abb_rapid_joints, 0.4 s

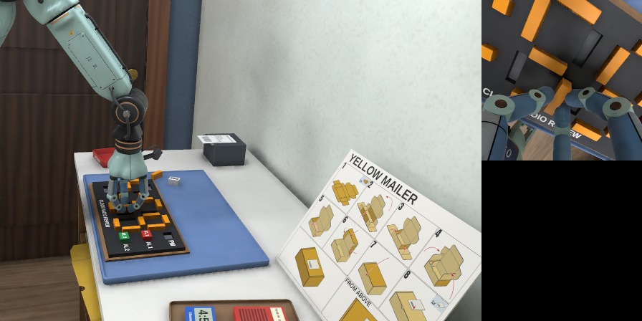R joints 0 11 123 7 38 73, 366 15 900, -2 7 -100, 20 -98 -7, 11, tips 0 -18 147, 11 7 146, -8 6 146. Torso joints 227. Base. Camera 417 -1121 1463, 18 92 -35, 98 -15 10
MoveAbsJ [0.4,11.2,122.6,6.8,37.7,72.8], vmax, fine, tool0;
g_MoveTo 11.0;
Set_thumb [0.0,-18.0,147.1];
Set_index [10.7,6.6,145.7];
Set_middle [-8.3,5.6,146.2];
Set_torso [227.0];
Set_base [0.0,0.0,0.0];

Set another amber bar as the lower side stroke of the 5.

MoveAbsJ [0.5,10.9,123.6,6.8,36.0,71.1], vmax, fine, tool0;
g_MoveTo 0.0;
Set_thumb [0.0,-12.1,144.8];
Set_index [11.2,3.8,145.3];
Set_middle [-7.0,0.3,144.0];
Set_base [0.0,-0.1,0.0];
